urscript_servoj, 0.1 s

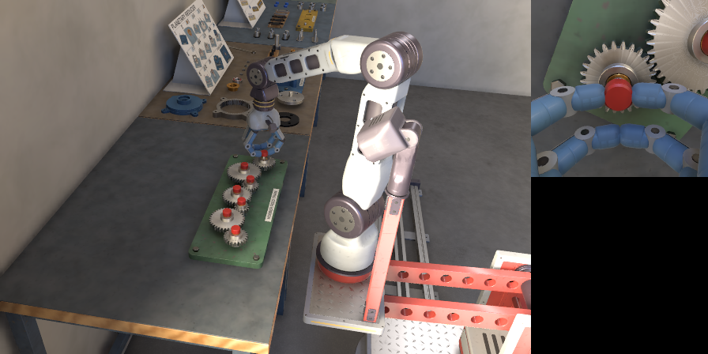R joints 30 -9 126 0 64 -60, 601 -162 59, 0 0 -100, 87 50 0, 16, tips 19 -16 130, 18 16 130, -18 6 130, -18 -6 130. Torso joints 185. Base. Camera 403 1109 826, 12 -82 -55, -99 -17 3
servoj([0.5244, -0.1644, 2.1916, 0.0051, 1.1150, -1.0494])
rq_move(222)
set_thumb([0.019, -0.016, 0.130])
set_index([0.018, 0.016, 0.130])
set_middle([-0.018, 0.006, 0.130])
set_ring([-0.018, -0.006, 0.130])
set_torso([0.185])
set_base([0.000, 0.000, 0.0000])

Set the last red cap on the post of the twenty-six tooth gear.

servoj([0.5248, -0.1589, 2.2013, 0.0055, 1.1000, -1.0495])
rq_move(252)
set_thumb([0.019, -0.007, 0.125])
set_index([0.018, 0.001, 0.122])
set_middle([-0.018, -0.007, 0.121])
set_ring([-0.018, 0.008, 0.122])
